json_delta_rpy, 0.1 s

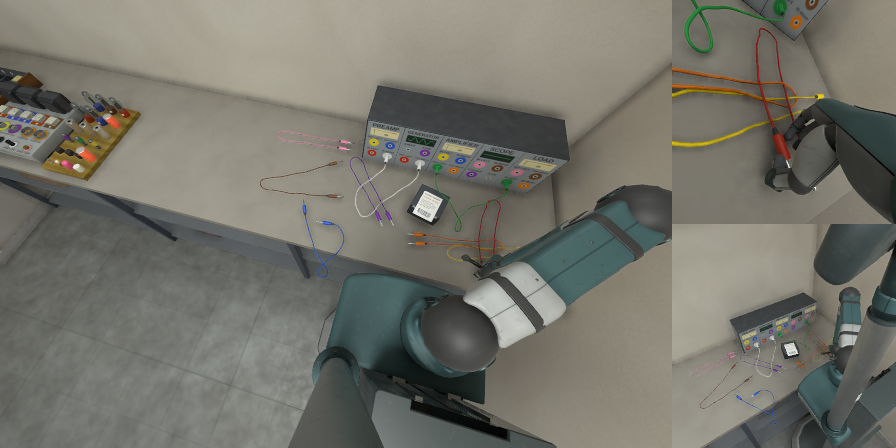R 366 -277 851, -3 -3 -100, 75 -66 0, 15, tips 17 26 106, 17 68 108, 7 44 74. Base. Camera -2 189 1778, 40 11 -91, 26 -96 0

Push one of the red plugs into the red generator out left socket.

{"arm": {"position": {"x": -0.1, "y": 0.0, "z": -1.8}}}
